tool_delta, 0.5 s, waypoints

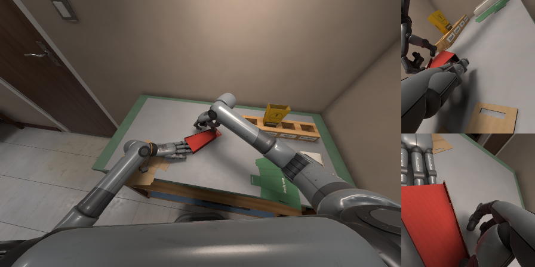R 31 586 451, 14 99 -6, -88 15 44, 28, tips 17 15 108, 27 77 109, 6 44 75, -13 40 67. L -135 653 314, 18 98 9, -91 20 -37, 28, tips 59 -103 74, 33 -143 96, 6 -153 101, -22 -145 97. Base. Camera 631, 0 81 59, 100 0 0

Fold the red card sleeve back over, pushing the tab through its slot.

R499502507500500501499t500499501i500500500m500500500r500500500 L501503492494501500483t500500500i500500500m500516515r500501501 B500500500
